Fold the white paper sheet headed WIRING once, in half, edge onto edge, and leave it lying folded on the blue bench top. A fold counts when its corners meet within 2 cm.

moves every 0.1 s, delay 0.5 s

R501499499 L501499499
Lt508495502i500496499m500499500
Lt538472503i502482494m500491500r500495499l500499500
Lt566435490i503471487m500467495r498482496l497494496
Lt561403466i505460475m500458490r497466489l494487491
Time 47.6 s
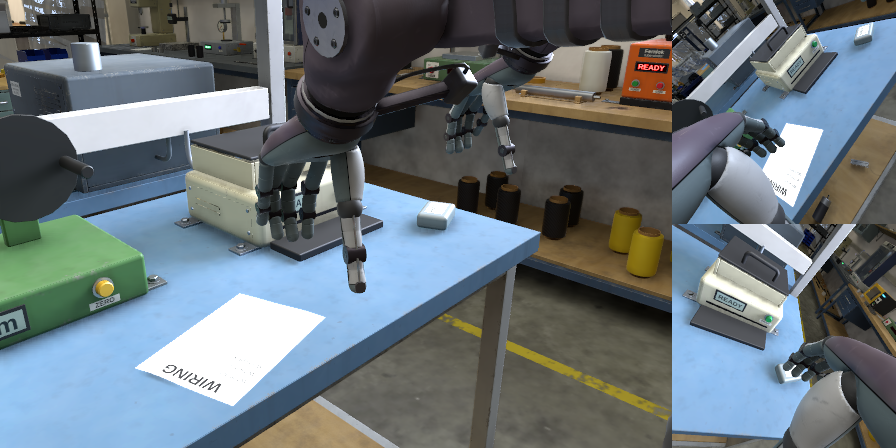C522 R552561455500600500459500591114t515476637i521609641m504609641r487610636l472611618e652505407 L496564375500600500541500409114t515524637i521391641m504391641r487390636l472389618e570505286

Lt517393447i504474482m500454478r496463483l489479483
Lt482421456m500475484r496473484l489479481
Li501492492m500487489r498486489
Lt489486490m500494494r499492492l497493492
Lt492494497r499495495l499495494
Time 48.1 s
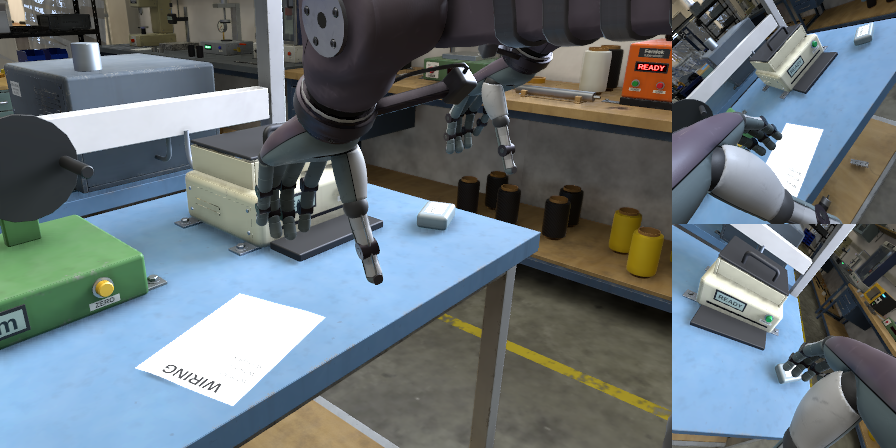C522 R552561455500600500459500591114t515476637i521609641m504609641r487610636l472611618e652505407 L496564374500600500541500409107t555497640i523373635m504377641r487383635l471389618e570505286

Rt508505502i500504499m500501500 Ll499497496
Rt538528503i502518494m500509500r500505499l500501500 Lr500499499l499497496
Rt566565490i503529487m500533495r498518496l497506496
Rt561597466i505540475m500541490r497534489l494513491
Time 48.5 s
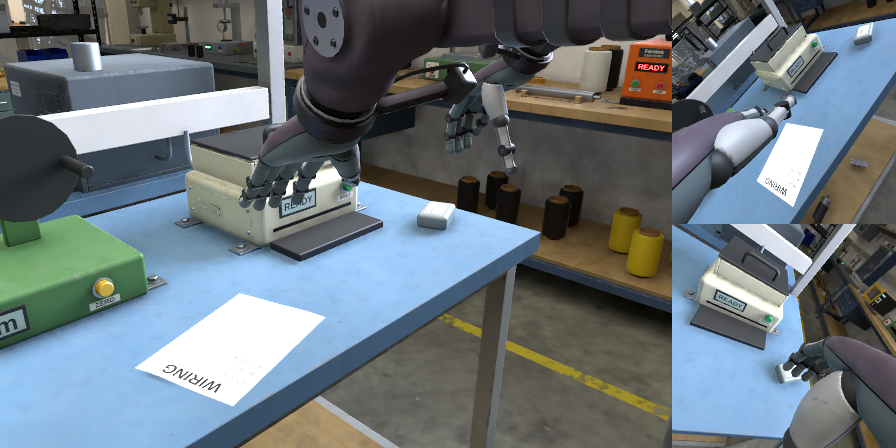C522 R552561455500600500459500591114t515476637i521609641m504609641r487610636l472611618e652505407 L496564374500600500541500409033t570388586i527346615m504334620r482344616l460368602e570505286

Rt517607447i504526482m500546478r496537483l489521483
Rt482579456m500525484r496527484l489521481
Ri501508492m500513489r498514489
Rt489514490m500506494r499508492l497507492
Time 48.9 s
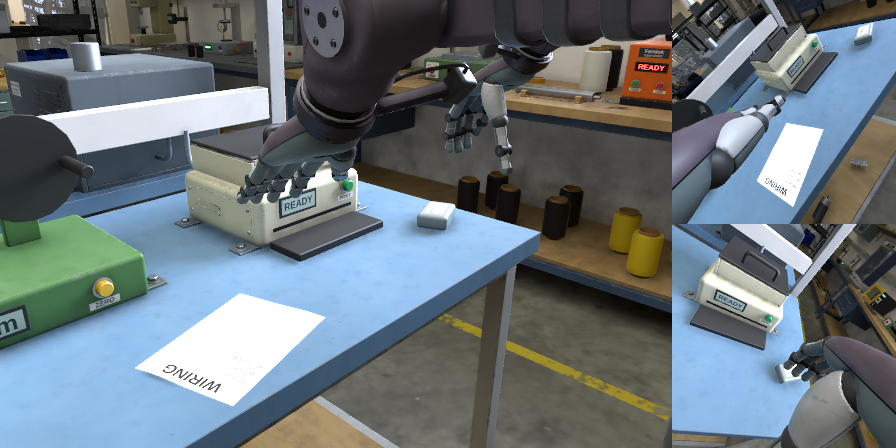C522 R552561455500600500459500591114t528483640i521616639m504612641r487611636l472611618e652505407 L496564374500600500541500409032t562382583i527341610m504329616r482339611l459367600e570505286

Rt492506497r499505495l499505494 Lt505502500
Rl499503496 Lt524512498
Rr500501499 Lt526514497
Rl499503497 Lt526516496
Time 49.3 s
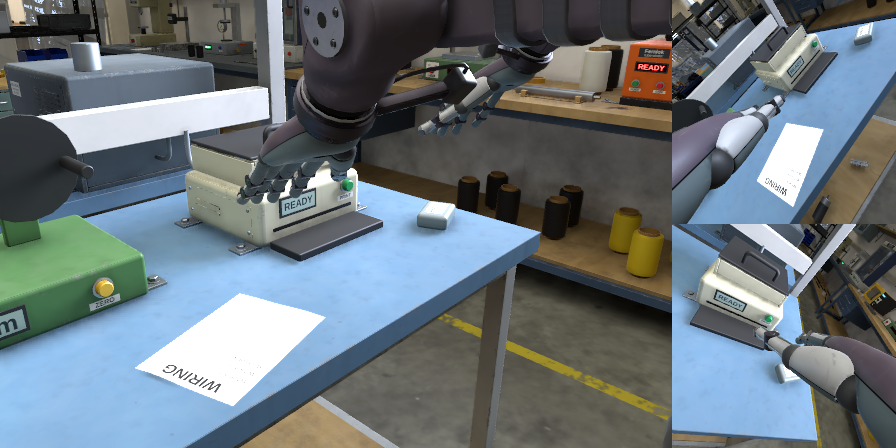C522 R552561455500600500459500591041t579602592i527653617m504665622r483653619l462628605e652505407 L496564374500600500541500409032t561382583i527341610m504329616r482339611l459367600e570505286

Rl500503496 Lt523518495
Lt520517495
Rl500501498 Lt516516495
Lt514515494
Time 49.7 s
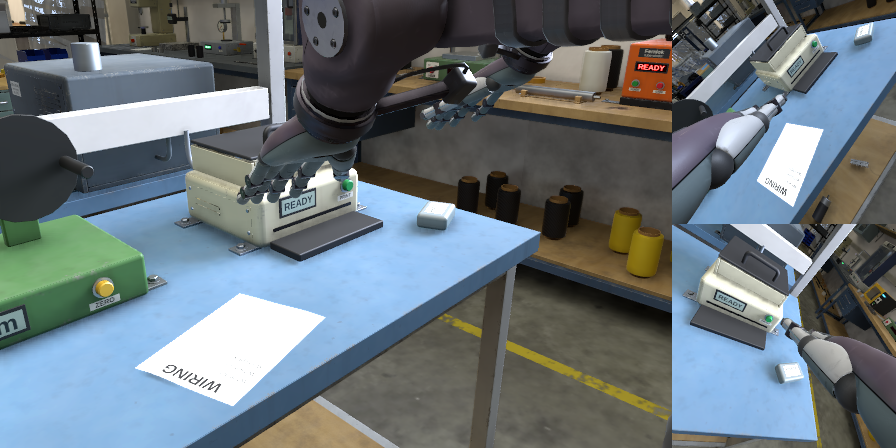C522 R552561455500600500459500591032t563618583i527659610m504671616r482661611l459634600e652505407 L496564374500600500541500409035t569385582i527341610m504329616r482339611l459367600e570505286

Lt514516494
Lt513515490
Lt513517489
Lt513521489
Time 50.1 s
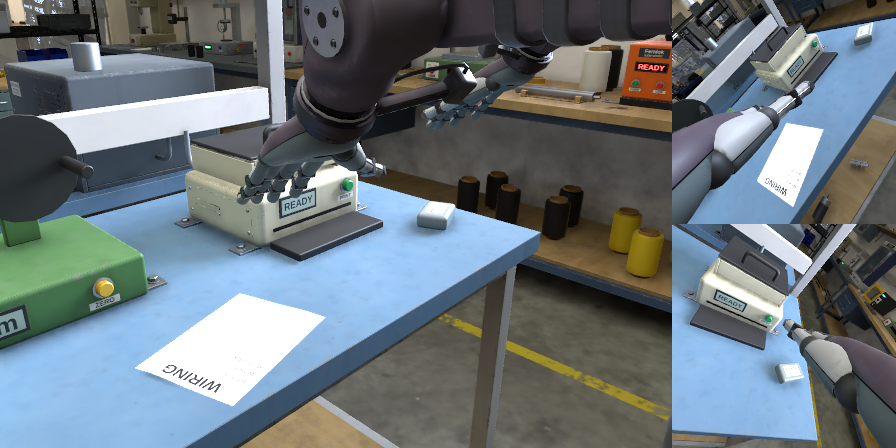C522 R552561455500600500459500591031t561618583i527659610m504671616r482661611l459636597e652505407 L496564374500600500541500409056t602406577i527341610m504329616r482339611l459367600e570505286

Lt512520487
Lt510523487
Lt508526489
Lt506529490
